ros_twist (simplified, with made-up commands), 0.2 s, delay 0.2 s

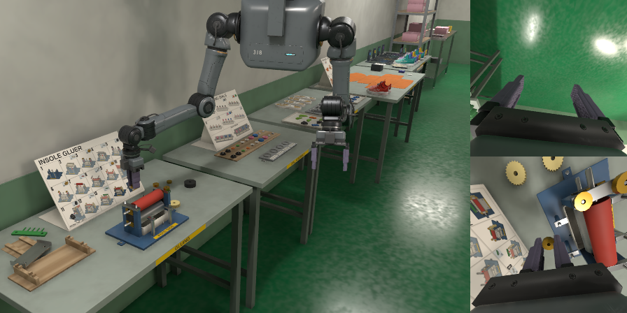R 435 -477 145, -1 0 -100, 47 88 0, 23. L 417 279 327, 34 8 -94, 2 100 10, 94. Base. Camera 1787 349 908, -89 -26 -38, -29 96 2

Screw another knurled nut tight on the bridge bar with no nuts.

right_twist: {linear: {x: 0.191, y: 0.057, z: 0.047}, angular: {x: 0.03, y: 0.02, z: 1.79}}
right_gripper: {position: 0.010}
left_twist: {linear: {x: 0.000, y: 0.000, z: 0.000}, angular: {x: 0.00, y: 0.00, z: 0.00}}
left_gripper: {position: 0.094}
cmd_vel: {linear: {x: 0.000, y: 0.000}, angular: {z: 0.00}}
